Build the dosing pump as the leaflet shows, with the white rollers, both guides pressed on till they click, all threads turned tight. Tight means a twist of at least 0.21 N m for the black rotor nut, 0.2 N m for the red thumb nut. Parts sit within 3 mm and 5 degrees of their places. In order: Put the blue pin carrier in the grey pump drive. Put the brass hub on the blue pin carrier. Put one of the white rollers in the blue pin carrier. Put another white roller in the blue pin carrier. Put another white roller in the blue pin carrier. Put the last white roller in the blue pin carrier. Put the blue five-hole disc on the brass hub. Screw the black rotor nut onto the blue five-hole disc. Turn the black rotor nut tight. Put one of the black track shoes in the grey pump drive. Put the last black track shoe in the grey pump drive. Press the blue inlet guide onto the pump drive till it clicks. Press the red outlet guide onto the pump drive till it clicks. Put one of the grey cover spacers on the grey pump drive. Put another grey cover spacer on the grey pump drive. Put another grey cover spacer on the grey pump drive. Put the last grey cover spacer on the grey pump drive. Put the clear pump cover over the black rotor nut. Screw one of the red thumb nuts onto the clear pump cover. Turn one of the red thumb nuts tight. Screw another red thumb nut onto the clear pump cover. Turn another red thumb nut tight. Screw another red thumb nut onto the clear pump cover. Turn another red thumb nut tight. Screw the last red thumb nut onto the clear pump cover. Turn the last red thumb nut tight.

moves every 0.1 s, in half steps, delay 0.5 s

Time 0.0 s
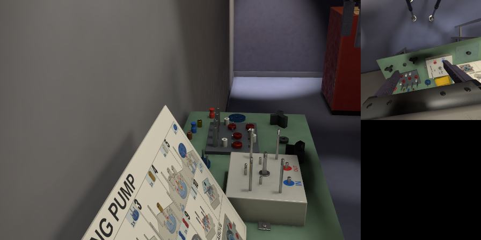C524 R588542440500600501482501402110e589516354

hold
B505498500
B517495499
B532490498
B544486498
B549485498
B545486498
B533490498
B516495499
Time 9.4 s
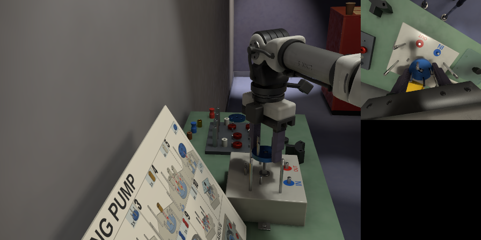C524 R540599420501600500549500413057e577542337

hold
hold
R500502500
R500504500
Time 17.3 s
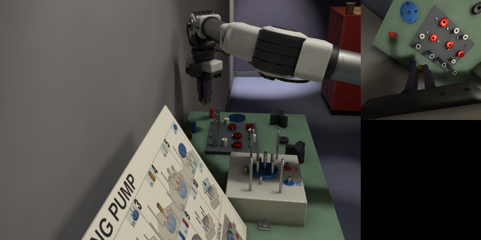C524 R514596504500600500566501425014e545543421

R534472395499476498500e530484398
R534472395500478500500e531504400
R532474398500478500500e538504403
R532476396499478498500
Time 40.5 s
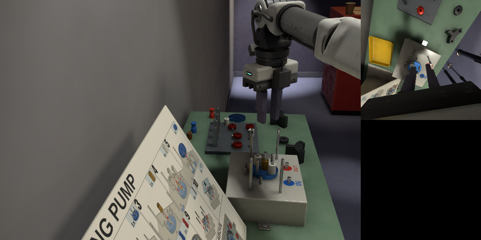C524 R544584437500600500590500544025e570535347

R503564588502526499500
R504562590501526502500e463538585
R503560588501526502500
R503556578502522499500
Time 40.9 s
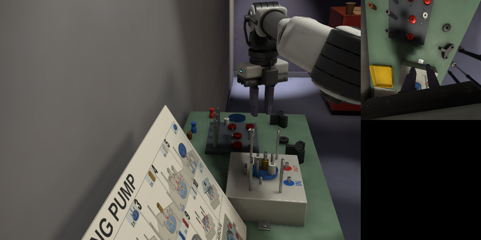C524 R545591459500600499596500526025e556535366

R503548565502518499500
R501534549502514499500
R501522533501510502500
R500510515
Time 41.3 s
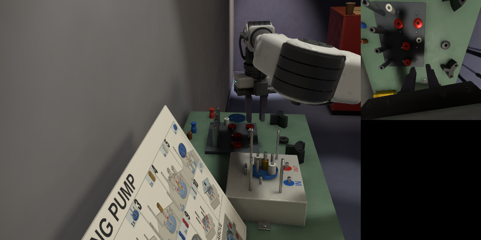C524 R546604478500600499600500507025e547542385

hold
hold
hold
R500514500501500498500
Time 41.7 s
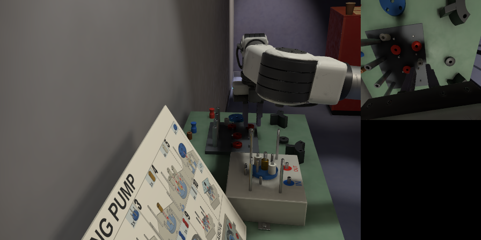C524 R546613491500600500600500495025e543548400

R502528501
R500530500
R500522500
R500512500
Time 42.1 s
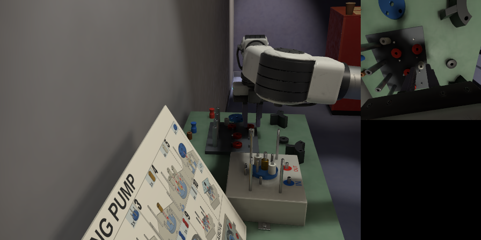C524 R546614492499600500600501493025e543549401

hold
hold
R500500500500500500474
hold
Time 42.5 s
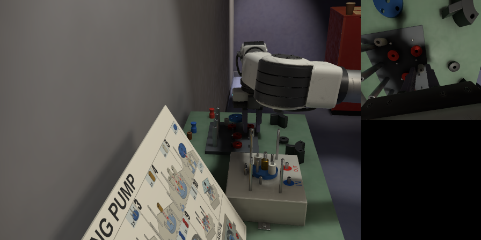C524 R547619492500600500600500493025e542551401

hold
hold
R500496500
R499480498500502500500
R500460494500504500500
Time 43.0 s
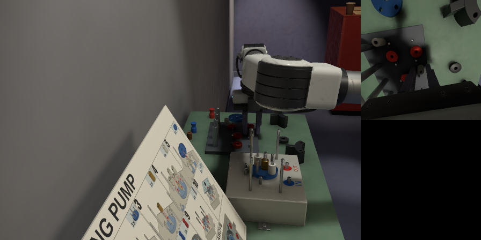C524 R547620492500600500600500493024e542552401

R499444475500512500500
R498438453500522500500
R498440432500528500500
R497442420498530501500
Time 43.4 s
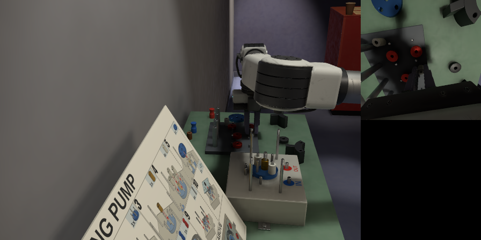C524 R547619492500600500600500493014e542552401

R498444416498530501500
R497444414499530498500
R497446414499530498500e530494419
R497446414500530500500e533498423
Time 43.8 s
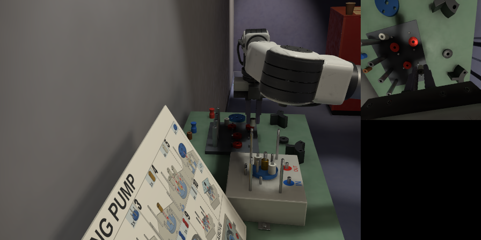C524 R546607485500600501598500482014e544547396

R497446414498530501500
R497448412498530499500
R498460407498530499500e551488422
R498476403499530498500e563484419
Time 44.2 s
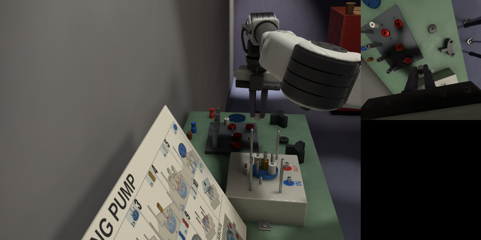C524 R546595467500600501592500460014e549542378

R499502405500530500500e561508421
R499526411500530500500e561516427
R498548432500526500500e553512444
R499556452500522500500e538516463
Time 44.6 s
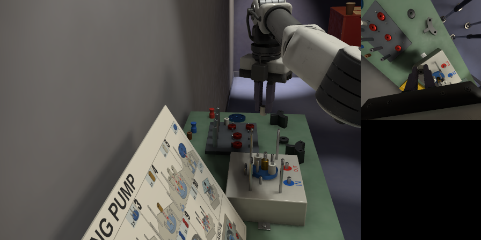C524 R545584448500600500580500441014e557541361

R499550473498518501500
R500538485500512500500
R501520496500506500500
hold
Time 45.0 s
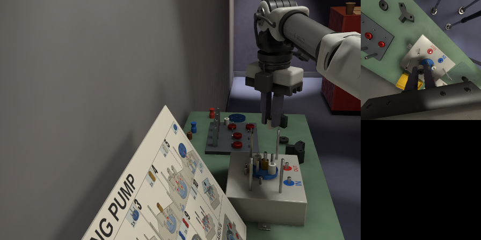C524 R545586429500600501565500424014e570542344

R500500500
hold
hold
R501504502
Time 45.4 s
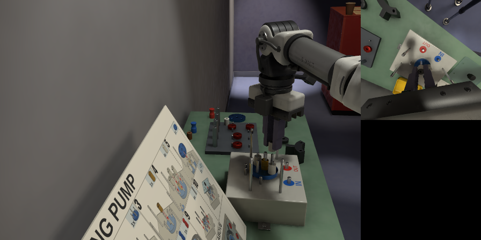C524 R545595423500600500557500418014e575546338

R501506502
R501508502
R500510500
R500512500
R500512500
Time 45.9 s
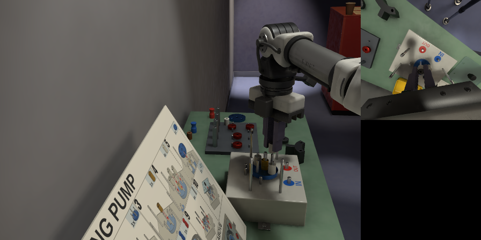C524 R545596423500600500556500417014e575546338

R500512500
R500510500
R500510500
R500512500
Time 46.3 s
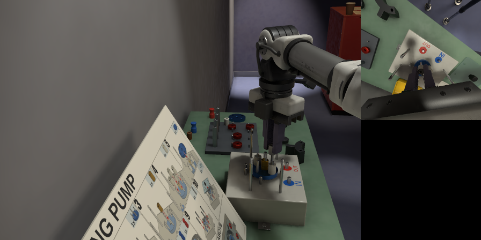C524 R545598423500600500556500417014e575547338

R500512500
R500512500
R500510500
R500510500
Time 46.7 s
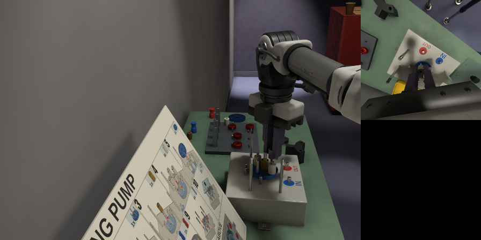C524 R545600423500600500556500417014e575548338

R500512500
R500512500
hold
hold
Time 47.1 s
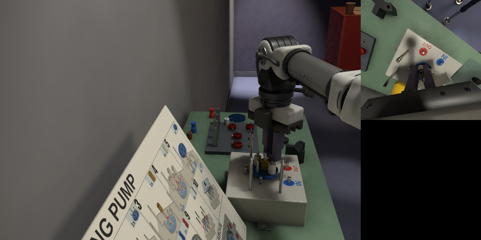C524 R545603423500600500556500417014e575549338

R500500500
hold
hold
hold
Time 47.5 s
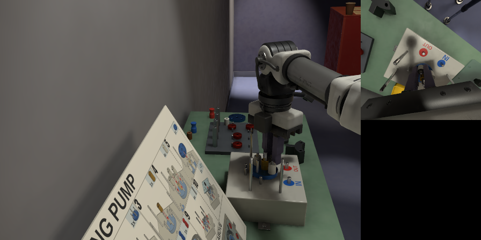C524 R545605423500600500556500417014e575550337

R500500500500500500510
R500500500500500500508
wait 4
R500492500
R500476500
R499454502500504500504
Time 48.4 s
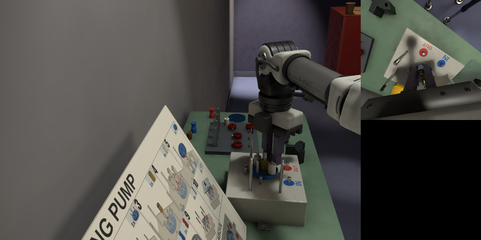C524 R545605423500600500556500417017e575550338

R497434511500514500500
R495426526500522500500
R491432552500526500500
R487446574499528498500
R484470592499530498500
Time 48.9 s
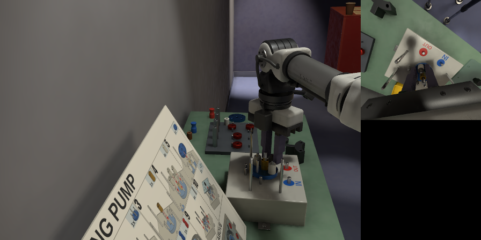C524 R545603423500600500556500417022e575549338

R482492600500532500500
R485506604500530500500
R484516602500530500500
R484524600501530502500
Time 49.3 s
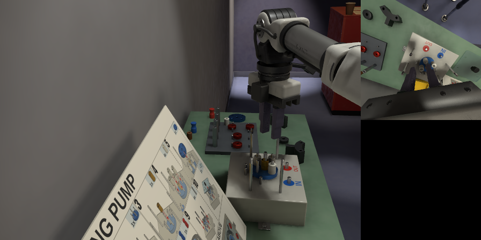C524 R544588429500600500544500410026e570543343

R484530600502530501500
R484530600502530499500
R484532600502530499500
R484532600501530502500
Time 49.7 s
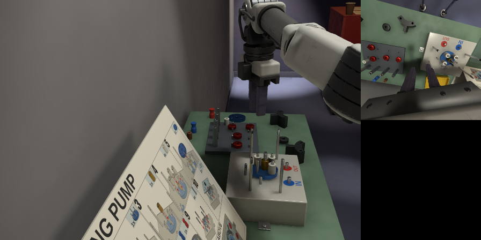C524 R541585450501600500523499403026e557540362

R484532600501530502500
R484532600502530499500
R483534598502530499500
R483538596501530502500
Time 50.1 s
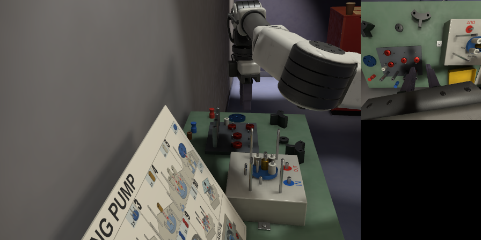C524 R537590472501600500501500400026e547543382

R484544587501530502500
R489554567502526499500
R493558541502522499500
R495552520502516501500
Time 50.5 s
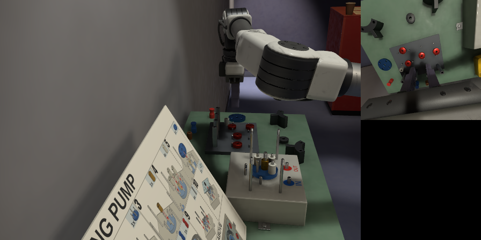C524 R534597493501600500478500402026e543547403

R498536507502510501500
R500518500
R499506498500502500500
hold
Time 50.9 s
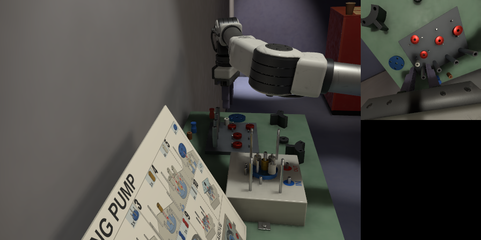C524 R531606511501600500458500409026e544552422

R500500500
R500504500
R500516500
R502526499
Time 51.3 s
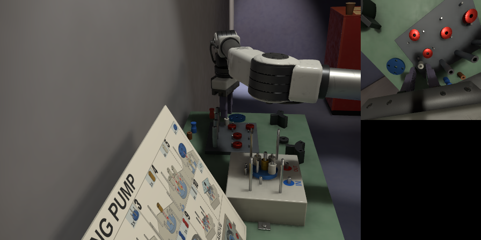C524 R531614514501600500450501413026e544556424

R502528499
R500520500
R500510500501500502500
R500502500
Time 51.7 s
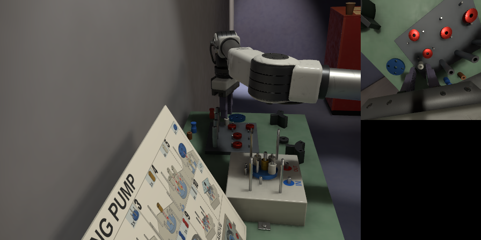C524 R531614514501600500450500413026e544557424

hold
hold
R500500500500498500474
hold
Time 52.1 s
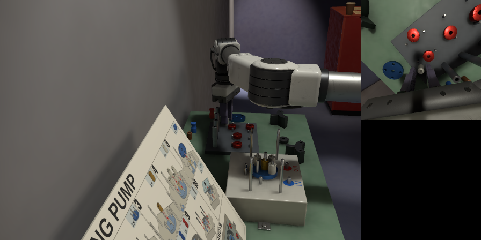C524 R531619514501600500450500413026e543559424

hold
hold
hold
hold
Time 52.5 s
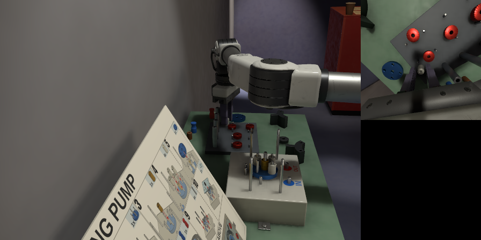C524 R531620514500600500450500413026e543559424

R500492500
R500472500500498500500
R499446498500494500500
R498424492498484501500
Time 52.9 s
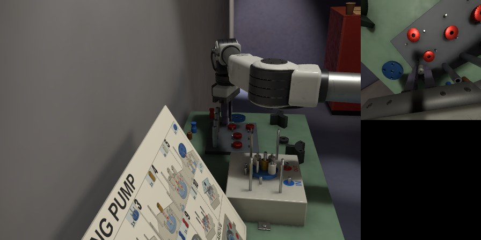C524 R531620514500600500451500413015e543559424

R500416477498476499500
R502426448499472498500
R503442420500472500500
R505454403500470500500
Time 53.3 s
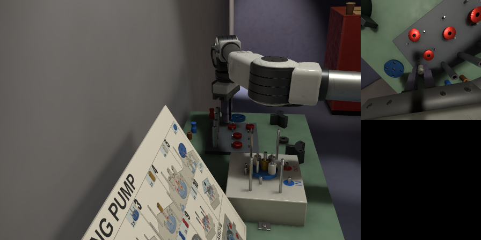C524 R531617514500600500451500413014e544558424

R507464397500470500500
R506468395500470500500
R506470395499470498500
R507470397498470499500
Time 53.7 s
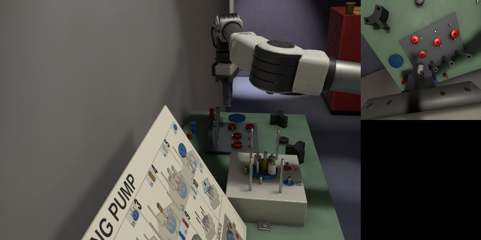C524 R531599506500600500468500405014e544549419

R507468397498472499500
R506468395500472500500
R506470395500470500500
R506474395499470498500
